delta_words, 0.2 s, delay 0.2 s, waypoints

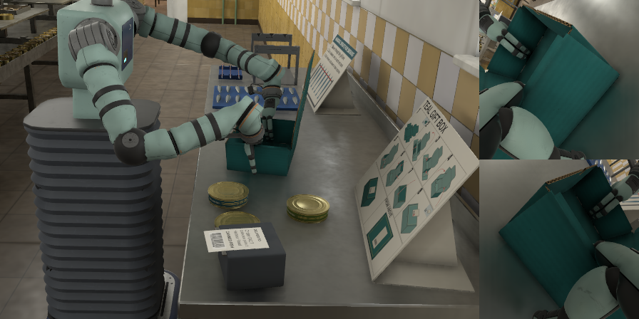R 64 587 1354, 16 98 -8, 21 4 98, 38, tips 13 13 104, 17 63 105, 3 64 105. L 118 587 1624, 17 99 1, 17 -4 98, 38, tips 12 -13 105, 17 -64 105, 3 -64 105. Base. Camera 610, 1 39 92, 100 -3 0

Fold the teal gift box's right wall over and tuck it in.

R down 15 near 4 tipnear 1 close 3t500500500i500496500m501499500 L right 2 down 15 away 5 tipaway 1 tipright 1 close 15i501505500m501506499 B500500500
